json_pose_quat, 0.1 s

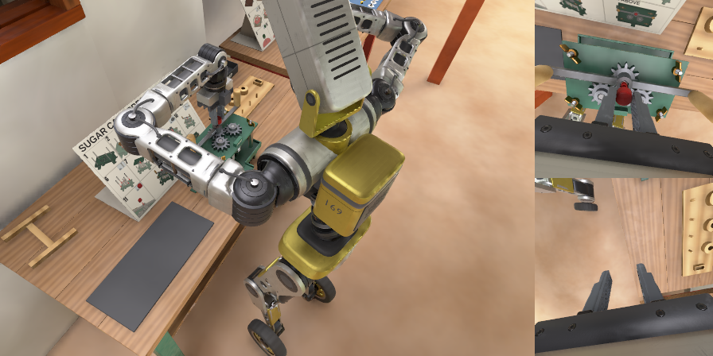R 330 -320 306, 0 0 -100, 96 26 0, 39. L 412 10 249, 0 0 -100, 20 -98 0, 23. Base. Camera -220 503 975, 39 -47 -79, -72 -69 5
{"right": {"position": [0.330, -0.320, 0.306], "rotation": [0.001, 0.606, 0.795, 0.001], "gripper": 0.039}, "left": {"position": [0.412, 0.010, 0.249], "rotation": [0.001, 0.995, 0.102, 0.000], "gripper": 0.023}, "base": [0.000, 0.000, 0.000]}

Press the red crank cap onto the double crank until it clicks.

{"left": {"position": [0.414, 0.011, 0.248], "gripper": 0.000}}
